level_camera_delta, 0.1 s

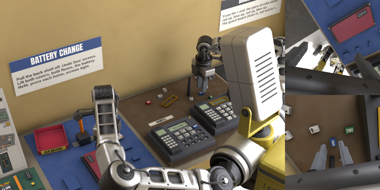R 234 1197 1640, 0 100 0, 41 0 -91, 28. L -127 1049 1115, 0 100 0, 23 0 97, 110. Base. Camera 1235, -1 60 80, 100 1 0

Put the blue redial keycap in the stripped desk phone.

R500515499500500500500 L500500500 B500500500
